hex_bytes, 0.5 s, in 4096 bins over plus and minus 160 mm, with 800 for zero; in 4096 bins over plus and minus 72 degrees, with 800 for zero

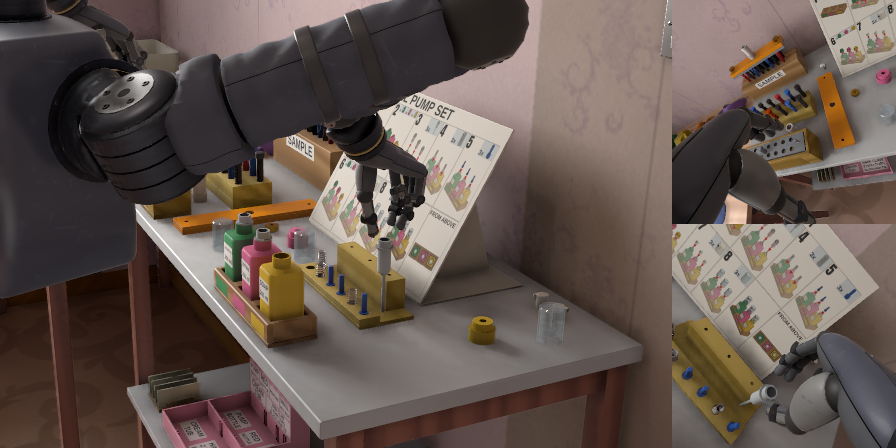R 73 452 1268, 2 100 3, 71 -3 70, 30, tips 15 24 124, 23 69 125, 6 70 126, -10 40 66, -22 39 59. L -361 333 1592, 0 100 0, -73 0 -68, 96, tips 15 12 123, 21 -106 124, 4 -106 125, -13 -107 122, -28 -104 102. Base. Camera 1413, 0 34 94, 100 -1 0

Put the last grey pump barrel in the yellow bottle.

7FA7F19238007FE80DAF0800800800800800800800800800800800800800800800800800800800800800000800800800800800800800800800800800800800800800800800800
